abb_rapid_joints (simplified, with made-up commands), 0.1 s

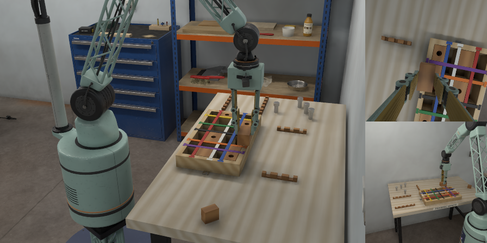R joints 59 20 119 -2 40 94, 339 -527 978, -1 -2 -100, -48 88 -1, 44. Torso joints 21. Base. Camera -788 -1360 1682, 62 65 -44, 71 -71 -4
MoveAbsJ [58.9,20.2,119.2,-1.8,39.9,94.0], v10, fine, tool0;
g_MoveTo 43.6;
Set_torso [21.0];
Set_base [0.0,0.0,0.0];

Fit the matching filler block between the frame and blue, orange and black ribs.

MoveAbsJ [56.0,19.7,121.3,0.2,39.1,98.4], v300, fine, tool0;
g_MoveTo 34.4;
Set_base [-0.1,0.1,0.0];
